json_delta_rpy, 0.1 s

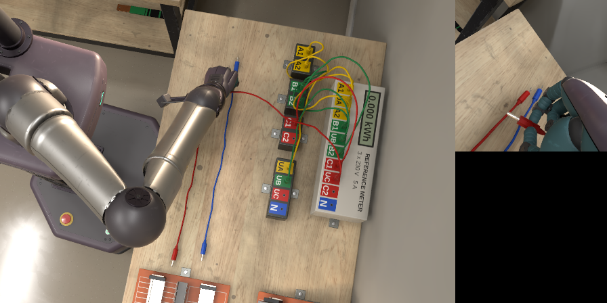R 387 221 63, 22 -5 -97, -21 97 -10, 0, tips 18 37 105, 19 56 107, 6 45 63, -10 42 56, -22 42 51. Base. Camera 540 -175 1435, -7 19 -98, 96 28 -2

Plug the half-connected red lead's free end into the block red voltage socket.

{"arm": {"position": {"x": 13.4, "y": -10.6, "z": 10.6}, "rotation": {"roll": 0.8, "pitch": -5.9, "yaw": 3.8}}}
